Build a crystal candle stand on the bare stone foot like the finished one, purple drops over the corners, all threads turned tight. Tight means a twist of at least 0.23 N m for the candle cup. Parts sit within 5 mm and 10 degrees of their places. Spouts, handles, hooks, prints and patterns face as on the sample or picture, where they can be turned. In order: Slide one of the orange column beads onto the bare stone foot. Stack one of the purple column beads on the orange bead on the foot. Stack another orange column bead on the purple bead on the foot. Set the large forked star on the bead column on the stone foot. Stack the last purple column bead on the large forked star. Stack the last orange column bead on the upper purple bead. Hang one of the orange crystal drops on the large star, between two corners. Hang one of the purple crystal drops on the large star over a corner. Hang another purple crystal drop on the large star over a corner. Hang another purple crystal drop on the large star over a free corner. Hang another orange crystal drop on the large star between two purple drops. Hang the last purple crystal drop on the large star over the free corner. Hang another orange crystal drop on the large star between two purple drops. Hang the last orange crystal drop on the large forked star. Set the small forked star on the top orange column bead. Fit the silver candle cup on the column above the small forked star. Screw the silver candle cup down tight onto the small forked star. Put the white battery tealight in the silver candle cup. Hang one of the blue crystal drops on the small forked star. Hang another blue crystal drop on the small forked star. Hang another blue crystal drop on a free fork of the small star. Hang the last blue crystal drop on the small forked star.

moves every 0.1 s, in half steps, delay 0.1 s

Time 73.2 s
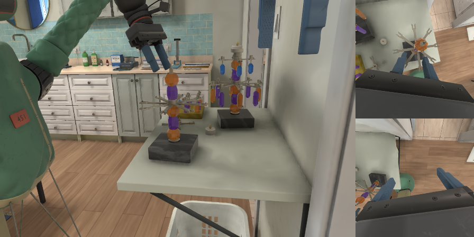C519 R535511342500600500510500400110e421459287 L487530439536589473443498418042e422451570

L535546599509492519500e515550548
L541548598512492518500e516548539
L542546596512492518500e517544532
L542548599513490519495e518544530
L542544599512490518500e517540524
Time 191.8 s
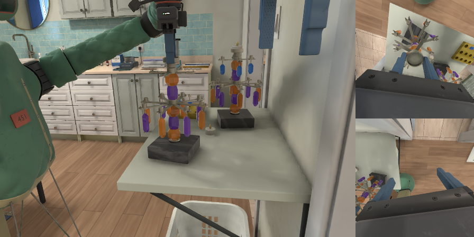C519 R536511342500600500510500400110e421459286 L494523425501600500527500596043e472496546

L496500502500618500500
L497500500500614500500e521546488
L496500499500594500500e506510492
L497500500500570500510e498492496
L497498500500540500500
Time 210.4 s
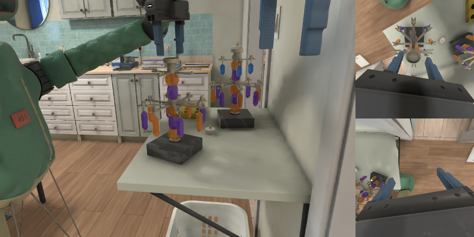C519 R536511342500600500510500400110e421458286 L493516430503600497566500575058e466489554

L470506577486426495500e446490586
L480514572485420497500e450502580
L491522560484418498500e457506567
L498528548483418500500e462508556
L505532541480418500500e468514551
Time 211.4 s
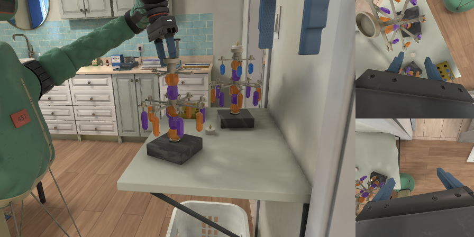C519 R536511342500600500510500400110e421459286 L494531454520597483437526573055e445491584

L542560510473422507500e504532515
L545562510473422507500e508536513
L547566509470422508500e509538511
L547566509469424509500e509542511
L549572511467424511500e512546511
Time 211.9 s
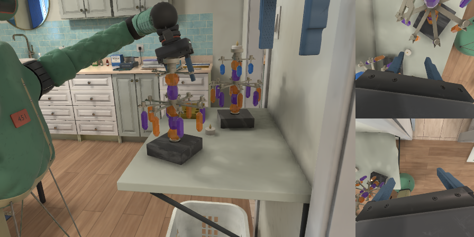C519 R536511342500600500510500400110e421459286 L504546456527593476406531516055e445497587

L551574512466424513497e514550508
L553576511465426514497e516556509
L558580512465428514500e518560506
L555578512469436512500e519562504
L545564510474452509500e516552502
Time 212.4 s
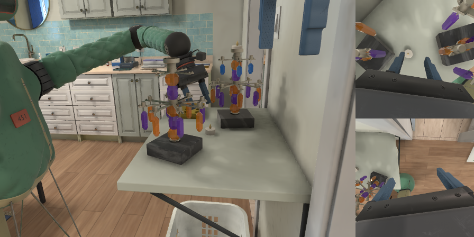C519 R536511342500600500510500400110e421459286 L519566459534589469417513447052e448509590

L528542505484470506500
L517522504490482503500
L505506503
L502502504
L499500502500498500500
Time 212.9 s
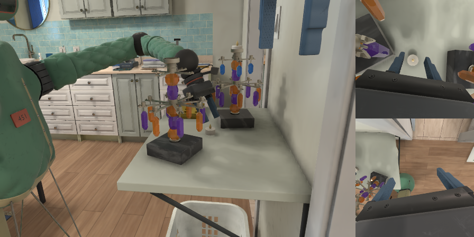C519 R536511342500600500510500400110e421459286 L526577460537586467433501426052e449516591

hold
hold
hold
L496508502
L496522502500502500500
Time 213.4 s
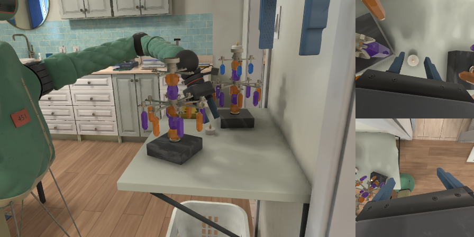C519 R536511342500600500510500400110e421459286 L526578460538587467434501425052e450517591

L496536502
L498540503
L496530502e508516496
L497514500
hold
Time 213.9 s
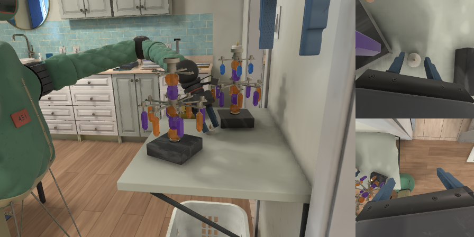C519 R536511342500600500510500400110e421459286 L526586460537587467433500426052e450521591

hold
L498496503497500500497
L498498503497500500496
L499500502500500500500
L499498502500500500497
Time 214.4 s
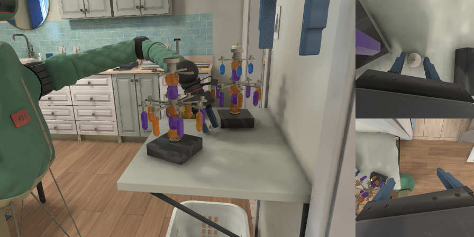C519 R536511342500600500510500400110e421459286 L526586460537586466433500426048e450521591

hold
L497498500500500500497
L497498500
L497498500500500500497
hold
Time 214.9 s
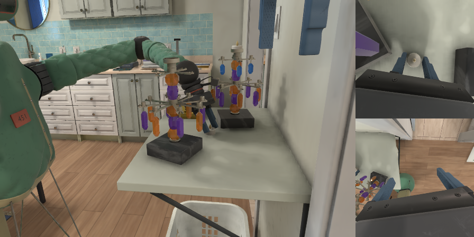C519 R536511342500600500510500400110e421459286 L526586460537587466433500426039e450521591

L499498502500500500497
hold
L498496503500500500497
hold
hold
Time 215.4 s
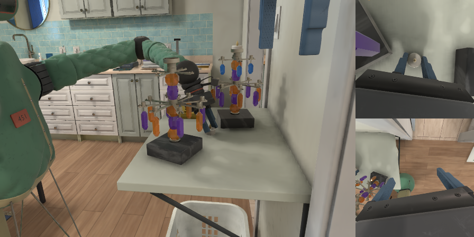C519 R536511342500600500510500400110e421459286 L526586460537587466433500426035e450521591

L497498500
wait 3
L499484502
L497468500
L494440498
L492414494e497464493
L487396488e497454490
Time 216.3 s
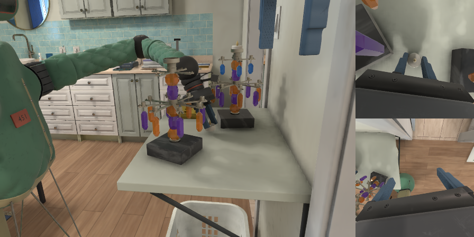C519 R536511342500600500510500400110e421459286 L526580460537587466433500426035e450519591

L481386482e499448484
L476388478e500452483
L475384477e500448480
L475386477e501450478
L475388477e502452477
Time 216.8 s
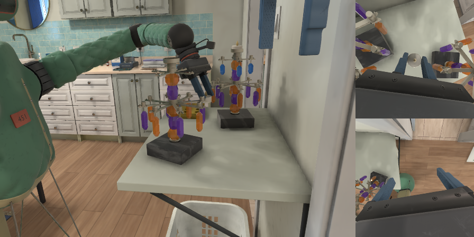C519 R536511342500600500510500400110e421459286 L521553455537587466433500426035e448504588

L475386477e500452476
L474386474e501454474
L474386474e501454471
L471392472e502454470
L460414459e506456465
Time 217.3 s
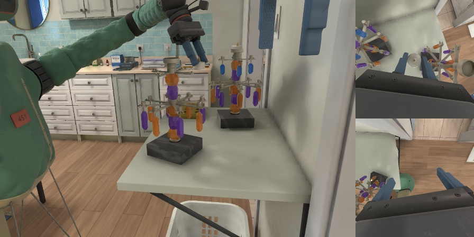C519 R536511342500600500510500400110e421459286 L515522448537587466433500426035e446488581

L445440443e512460459
L435472429e517464453
L431492424e522468449
L438504431e524478453
L453506449e520486462
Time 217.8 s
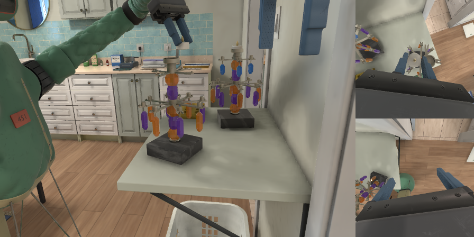C519 R536511342500600500510500400110e421459286 L502512433537587466433500426035e447478572

L471506472
L485502487
hold
L496498499
hold
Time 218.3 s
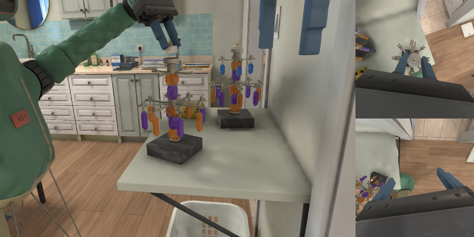C519 R536511342500600500510500400110e421459286 L495514425537587466433500426035e449475567

hold
hold
hold
L499502502
L499508502
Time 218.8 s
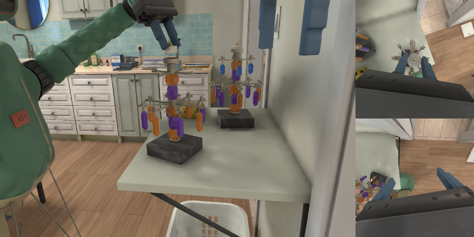C519 R536511342500600500510500400110e421459286 L495514425537587466433500426035e449475567

L500514500
L499512502
L497512500
L496510502
L497508500
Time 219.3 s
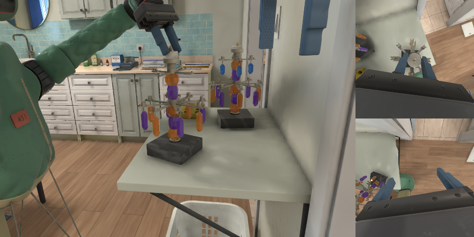C519 R536511342500600500510500400110e421459286 L495518425537587466433500426035e451477567

L498504503498500499514
hold
L498498503
L497498500
hold
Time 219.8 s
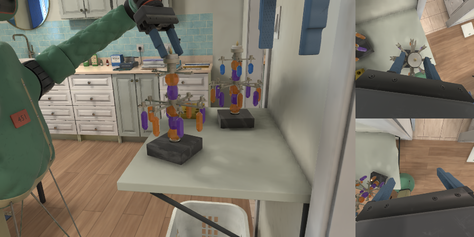C519 R536511342500600500510500400110e421459286 L496519425537586466433499426049e451478567

hold
hold
L498484503500500503500
L497470505500498503497
L495452507502496504500
L495446514501496506500e492482494
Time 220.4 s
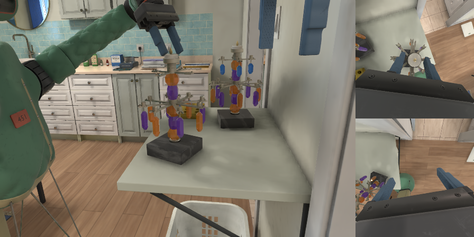C519 R536511342500600500510500400110e421459286 L496515425536587466434499425046e450476566

L496460536501494508500
L499484563503492510497
L498520585505490511500
L500544596505488513500
L498560599507486515500
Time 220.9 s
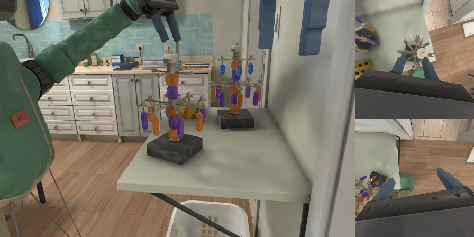C519 R536511342500600500510500400110e421459286 L495512438531591471439496421043e444479577

L499562595507486515497e478542555
L496564595507486515496e473540555
L496564595507486515497e473542552
L496564595508484516500e475544549
L497564596508484516497e475544546
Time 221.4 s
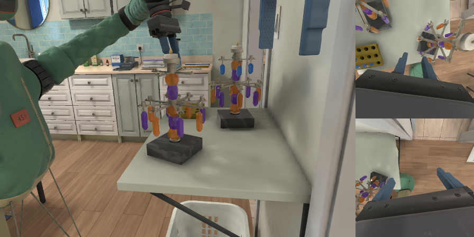C519 R536511342500600500510500400110e421459286 L495529463522595479450493414037e435489592

L497564596508484516500e473542545
L497562596510484514500
L496564598510484514500
L498564599510484514497
L497562596509486511496e469540537
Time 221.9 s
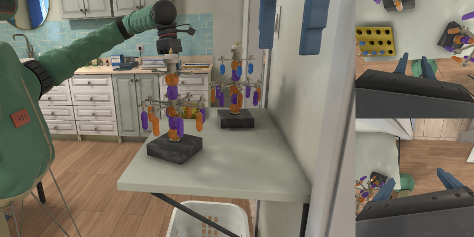C519 R536511342500600500510500400110e421459286 L495544485512599488463494407034e428497602

L499562595509486511497e470536532
L499562595510486510500e470538532
L499560590509488509500e471540531
L499552580507490507500e471532526
L498542565505494506500
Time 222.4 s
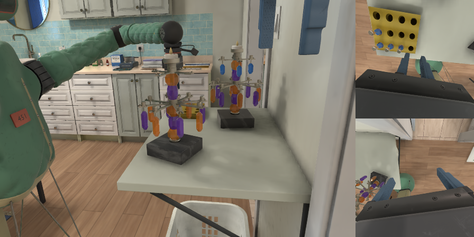C519 R536511342500600500510500400110e421459286 L495562511502600497476498403028e416509614

L499526543503496502500
L498512523502498501500
L497504510
hold
L497498500
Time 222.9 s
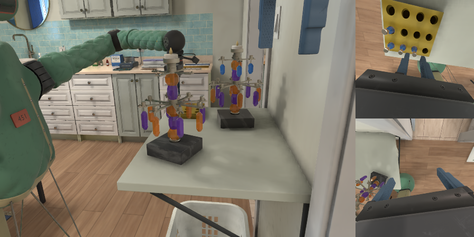C519 R536511342500600500510500400110e421459286 L495568520500600499478499402028e413512616

hold
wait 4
L500498497
hold
hold
hold
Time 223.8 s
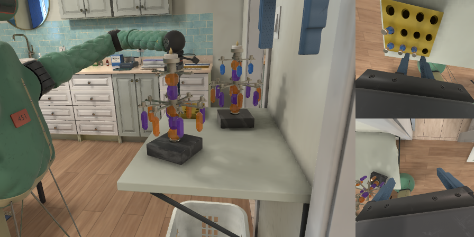C519 R536511342500600500510500400110e421459286 L496568520500600499478499402028e413512616

L497506500501498498500
L497514500503498500500
L497522500
L497522500
L497516500
L497508500
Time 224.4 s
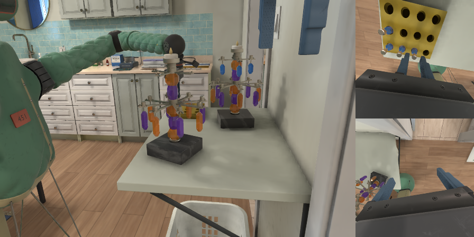C519 R536511342500600500510500400110e421459286 L495573520500600501479501402028e414513616

hold
hold
L498496499500500500482
hold
L500498500
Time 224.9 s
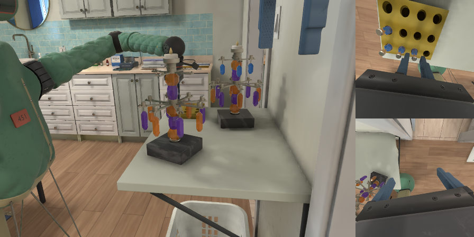C519 R536511342500600500510500400110e421459286 L495574519500600500479500402013e414514616

hold
hold
L497498500
L497498500500500500497
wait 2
L497486500
L497468500500498500500
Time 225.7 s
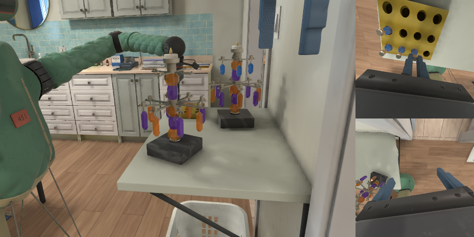C519 R536511342500600500510500400110e421459286 L495573520500600500479500402012e414514616

L498438499500494500500e503474492
L495414494500492500500
L486400478500490500500
L473402459500488500500
L461416438500486500500e523450472
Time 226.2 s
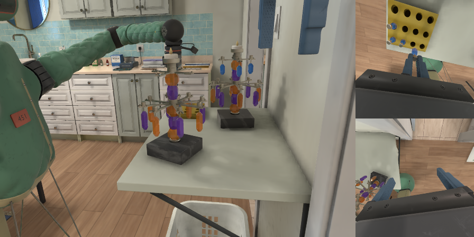C519 R536511342500600500510500400110e421459286 L493553515500600500487500401012e414505613

L451432421500486500500e530448465
L445442412500486500500e534446460
L443444408500484500500e537446455
L443446408500484500500e537444452
L443446408500484500500e537442448
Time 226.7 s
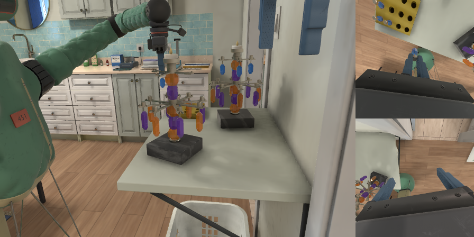C519 R536511342500600500510500400110e421459286 L480538494500600501500501400012e420490604

L443446408500484500500e535440444
L446448407499482502500e534438438
L452452402499482502500e539438432
L463456397499482502500e543436423
L475466394500482500500e547440413
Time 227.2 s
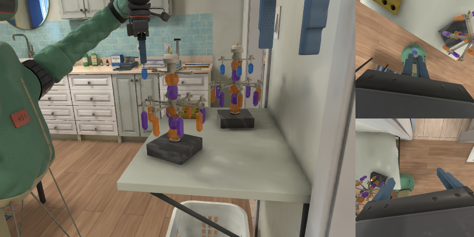C519 R536511342500600500510500400110e421459286 L468526469500600501515501401012e428473588

L486472389498480499500e551444404
L500482387498482499500e556452398
L512490388497482500500e557458393
L523500389500484500500
L534506391500484500500
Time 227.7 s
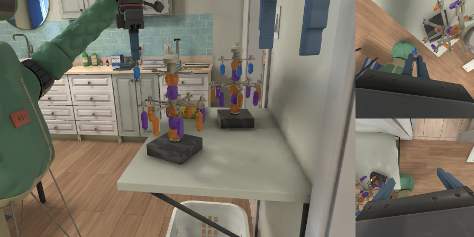C519 R536511342500600500510500400110e421459286 L469522439500600501531501405012e440459561

L538510395498486499500
L539510398498488499500
L537510401498490499500e547496393
L533508413498490499500
L529508442498492499500
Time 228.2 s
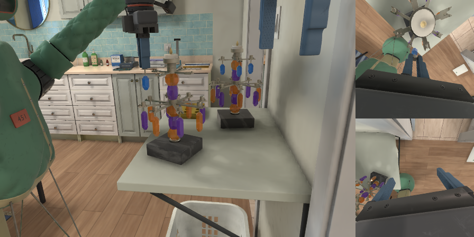C519 R536511342500600500510500400110e421459287 L479525413499600501541501409012e451456535

L527506470498494499500
L518504496
L508500506
hold
L498498503
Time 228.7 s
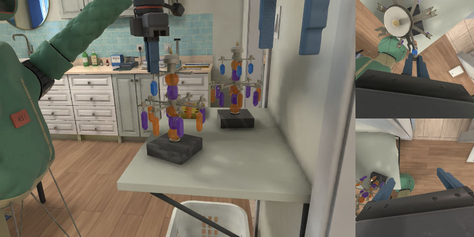C519 R536511342500600500510500400110e421458287 L484527409500600501544501410012e453457531

L498498503
hold
hold
hold
hold
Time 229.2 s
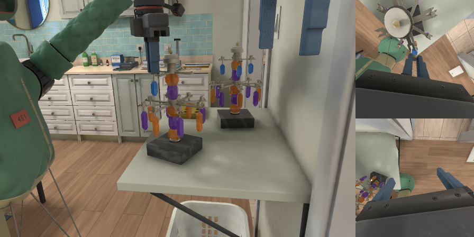C519 R536511342500600500510500400110e421459287 L484527409500600501544501410012e454457531

hold
L496496502
hold
hold
L498498503
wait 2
L501496508498502499500
L507496515498504499500
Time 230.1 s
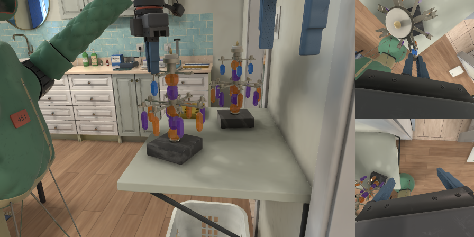C519 R536511342500600500510500400110e421459287 L484527410500600500544501410012e453457532

L511496523498504499500
L513498524
L511500523498502499500
L509500519
L503502512
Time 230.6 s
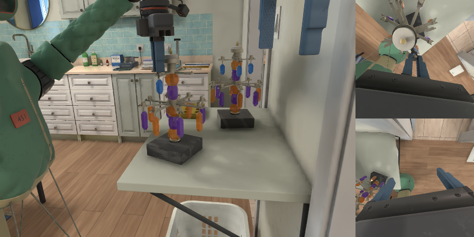C519 R536511342500600500510500400110e421459287 L487527415501600499541499409012e453459536

L501504506500500500514
hold
hold
hold
hold
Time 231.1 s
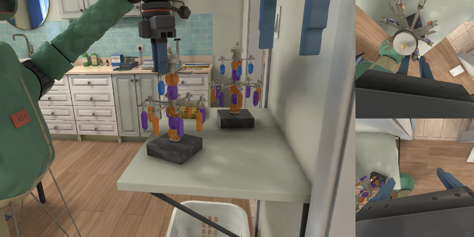C519 R536511342500600500510500400110e421459286 L488528416501600499541499409026e454460537

hold
L496484502
L495470504
L486452512
L471444526
L449448550
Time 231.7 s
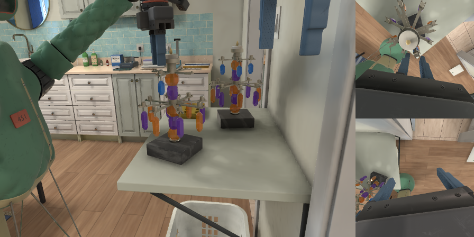C519 R536511342500600500510500400110e421459286 L486522417501600499541499409026e452458538

L436466572e460490562
L446492592
L467514604502500501500
L495536607
L512546604
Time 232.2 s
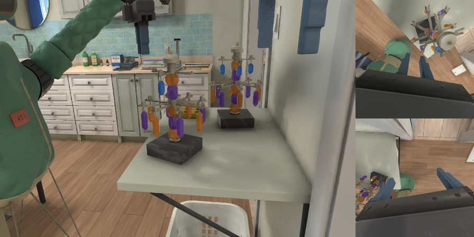C519 R535511342500600500510500400110e421458287 L475520441501600499541499409026e440459562

L521552601e484552577
L520552603
L520550603
L520550603
L521552601e476558569
